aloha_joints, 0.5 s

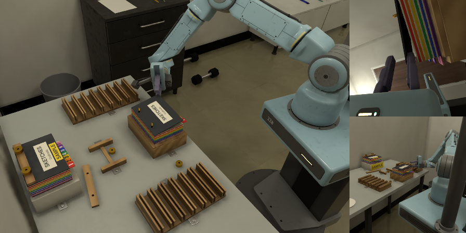R joints 64 71 26 87 -102 -96 -20, 517 -246 864, 41 91 -8, -14 -2 -99, 24. Torso joints 518. Base. Camera 806 508 1507, -32 -67 -67, -92 39 5
[1.123, 1.232, 0.457, 1.515, -1.776, -1.670, -0.356, 0.34, 0.518, 0.000, 0.000, 0.000]

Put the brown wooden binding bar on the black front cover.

[1.142, 1.221, 0.449, 1.543, -1.781, -1.678, -0.371, 0.39, 0.518, 0.000, 0.000, 0.000]
